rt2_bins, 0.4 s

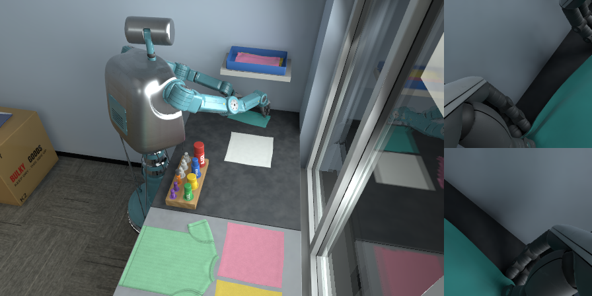R 708 -186 16, 10 -13 -99, 92 40 4, 8, tips 15 34 124, 21 57 125, 4 56 125. L 615 -31 16, 4 -10 -99, -95 -31 -1, 10, tips 14 -32 125, 21 -57 126, 4 -57 125. Base. Camera -533 -1231 1193, 48 56 -68, 77 -63 2

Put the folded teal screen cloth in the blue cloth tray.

0 128 128 128 128 128 128 253 128 128 128 128 123 128 128 123 128 128 128 129 128 127 128 252 128 130 128 128 134 128 128 133 128 128 128 128
